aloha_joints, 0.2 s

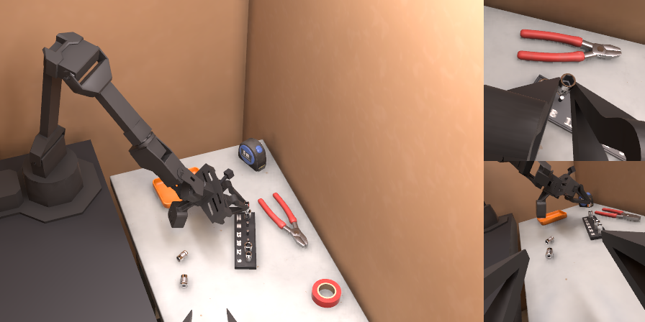R joints 61 22 137 170 63 0, 261 -40 916, 34 94 -10, 94 -33 7, 66. L joints 44 12 128 -91 28 -60, 438 238 876, 74 -6 -67, -7 -100 1, 11. Camera -40 -870 2215, 28 65 -70, 93 -36 3
[0.771, 0.212, 2.226, -1.586, 0.493, -1.039, 0.17, 1.067, 0.376, 2.399, 2.968, 1.108, -0.004, 1.00]

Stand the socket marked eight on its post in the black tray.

[0.747, 0.242, 2.240, -1.779, 0.462, -0.892, 0.02, 1.067, 0.376, 2.399, 2.968, 1.108, -0.004, 1.00]
